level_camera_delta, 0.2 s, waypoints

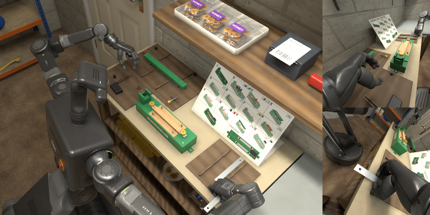R 228 1199 505, 0 100 0, -66 0 76, 10, tips 17 28 106, 18 62 107, 6 44 74, -10 40 66, -21 39 60. L -163 1052 1129, 16 85 -50, -98 18 -1, 35, tips 15 -22 124, 23 -72 125, 6 -72 125, -10 -40 66, -22 -39 59. Base. Camera 2000, 0 77 63, 100 0 0

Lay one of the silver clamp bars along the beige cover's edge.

R500502500500500500495t500503499i500496498m500500497r500500498l500500498 L500500500t500500500i500500500m500500500r500500500l500500500 B500500500
